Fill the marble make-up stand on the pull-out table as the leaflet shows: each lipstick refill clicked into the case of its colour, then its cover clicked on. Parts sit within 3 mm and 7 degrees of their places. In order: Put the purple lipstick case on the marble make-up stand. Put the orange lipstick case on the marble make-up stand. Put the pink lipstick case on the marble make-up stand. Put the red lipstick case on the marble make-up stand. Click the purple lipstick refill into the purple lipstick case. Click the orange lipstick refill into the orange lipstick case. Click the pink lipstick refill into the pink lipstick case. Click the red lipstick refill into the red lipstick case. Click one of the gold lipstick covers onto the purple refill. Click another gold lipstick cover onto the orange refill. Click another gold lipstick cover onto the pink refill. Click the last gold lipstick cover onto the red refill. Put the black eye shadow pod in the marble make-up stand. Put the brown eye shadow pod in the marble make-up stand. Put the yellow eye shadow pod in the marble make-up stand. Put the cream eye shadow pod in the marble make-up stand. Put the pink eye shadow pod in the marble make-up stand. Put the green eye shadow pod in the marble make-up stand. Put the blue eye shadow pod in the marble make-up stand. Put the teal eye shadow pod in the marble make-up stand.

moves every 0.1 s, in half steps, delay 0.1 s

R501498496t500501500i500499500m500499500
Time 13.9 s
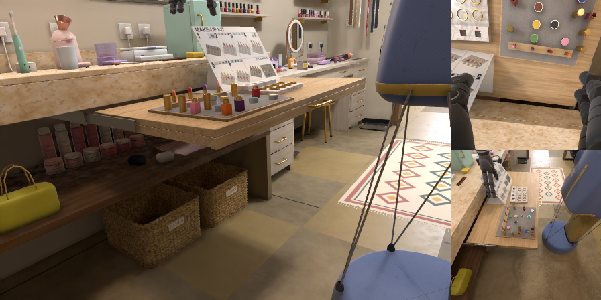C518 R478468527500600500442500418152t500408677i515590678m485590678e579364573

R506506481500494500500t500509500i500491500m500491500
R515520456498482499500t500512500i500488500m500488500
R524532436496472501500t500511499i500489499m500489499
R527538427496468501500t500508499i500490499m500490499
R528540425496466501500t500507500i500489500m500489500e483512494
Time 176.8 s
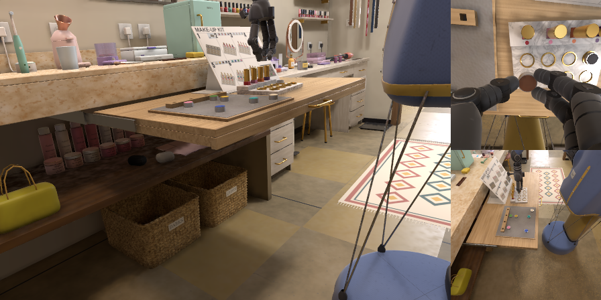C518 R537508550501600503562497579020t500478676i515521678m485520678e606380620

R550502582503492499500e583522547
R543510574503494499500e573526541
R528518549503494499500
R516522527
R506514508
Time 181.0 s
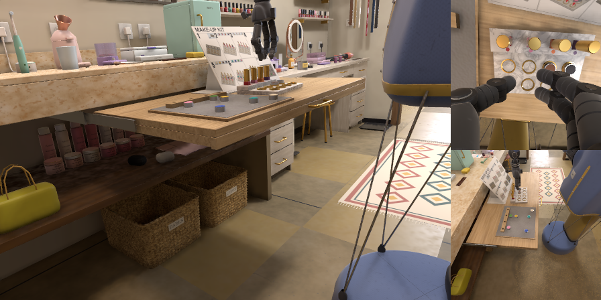C518 R530509548503600504557495582029t500473677i515525678m485525678e598384618

R435502412497502501500e412500447
R436506415e417504446
R434504414e418506443
R435506412e421508441
R435508412e423512440
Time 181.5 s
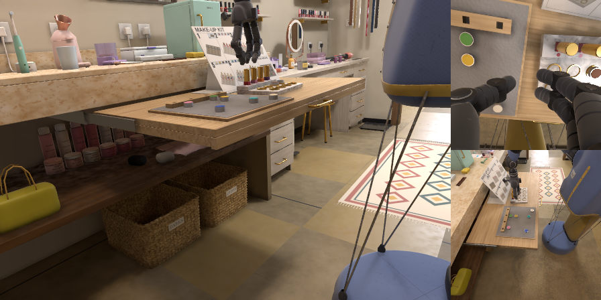C518 R514510527503600503557495582029t500473677i515525678m485525678e574383600

R436516415e424518438
R438528420e425526441
R450548435499502504500e433538454
R464562452e445546469
R481556475e463542485
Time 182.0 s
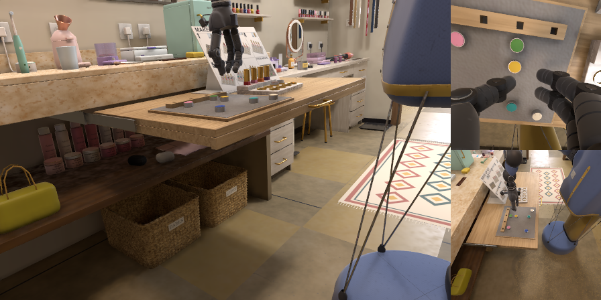C518 R497521505503600503558496581029t500473677i515525678m485525678e554390584

R495544490
R501522496
hold
hold
hold
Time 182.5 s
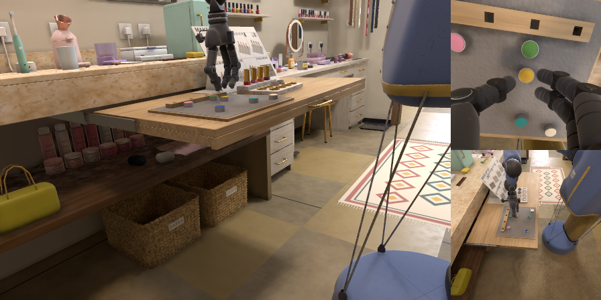C518 R496527504502600503558497581029t500473677i515525678m485525678e551394583

R501522498t500498500i500503500m500503500
R499544496
R499544496t500498500
R501528498500500500500
R503512499
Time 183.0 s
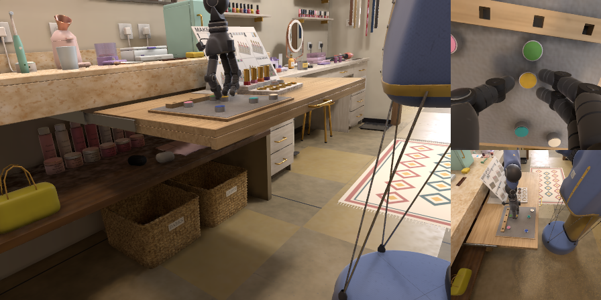C518 R496536504502600502558497581034t500471677i515528678m485528678e548400583

hold
hold
Rt500504500i500496500m500496500
Rt500505500i500495500
Ri500495500m500496500
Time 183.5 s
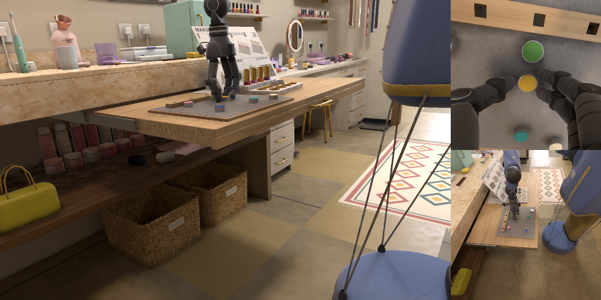C518 R496536504502600502558497581029t500474676i515525678m485525678e548401584

Rt500505500i500495500m500496500
Rt500505500i500495500m500496500
Ri500495500m500496500
Rt500501500i500499500m500499500
Rt500504498i500496498m500497499
Rt500508497i500494497m500495498
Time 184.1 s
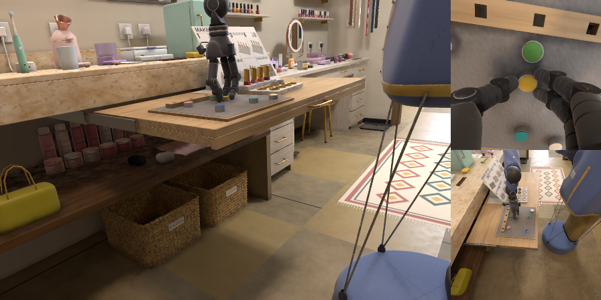C518 R496536504502600502558497581021t500478677i515521678m485522678e548401584

Rt500510496i500492497m500493498
hold
Rt500510497m500493498
hold
Rt500509497
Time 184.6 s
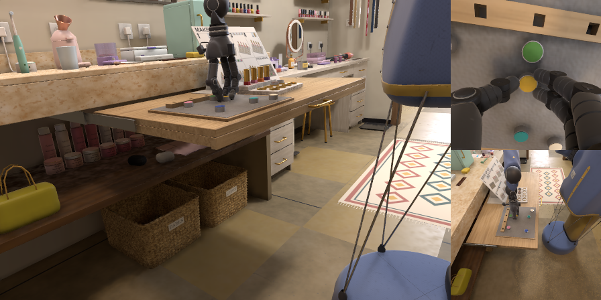C518 R496536504502600502558497581020t500479676i515520678m485522678e548401583

hold
hold
R501470498
R503438499e523460501
R508416507
R518410517
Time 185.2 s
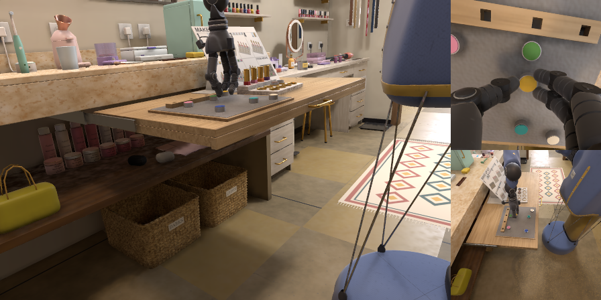C518 R497525505501600502558497581020t500479676i515520678m485522678e553393584

R533420534
R545436553501498498500
R553456567e570472555
R560472571e571482560
R564484574e573492565
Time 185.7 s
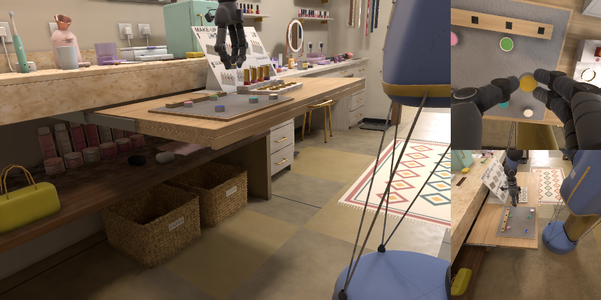C518 R509510520501600502557497582020t500479676i515520678m485522678e571383598

R565490577
R565494575
R565494575503498499500
R565494575e581502553
R564496574e584506552
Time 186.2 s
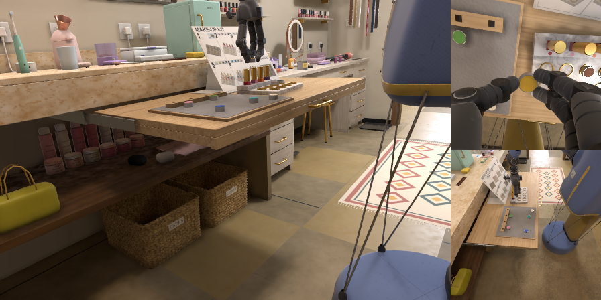C518 R525509540501600503557497582020t500479676i515520678m485522678e594383616

R558500570e578514550
R553510562e567520544
R536518542
R520522522503500497500
R509512505
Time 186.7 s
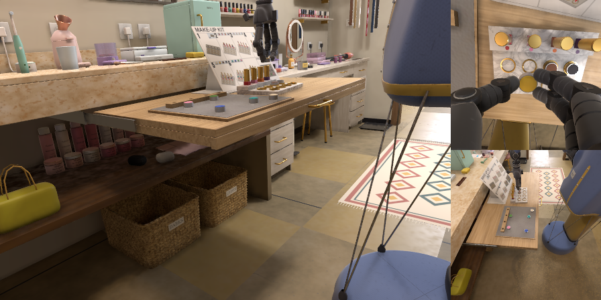C518 R538512556501600503557497582020t500479676i515520678m485522678e608388625

R503502499
hold
hold
R499520496
R497542495
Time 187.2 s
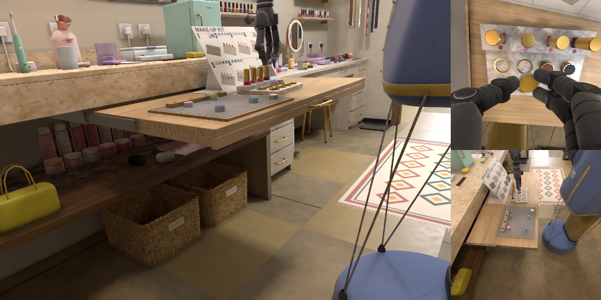C518 R538514557502600504556495582020t500479676i515520678m485522678e607389626

R499556497
R501556498499500502500e483536511
R501554496e483534511
R501546496e484534509
R501536496e489528509
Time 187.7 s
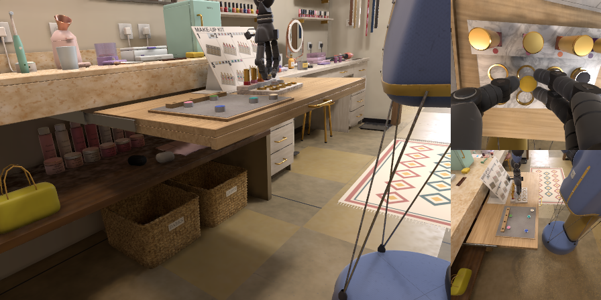C518 R538530557502600504556496582020t500479676i515520678m485522678e600397627

R501524496
R501510498
hold
hold
Rt500507498i500495499m500494498
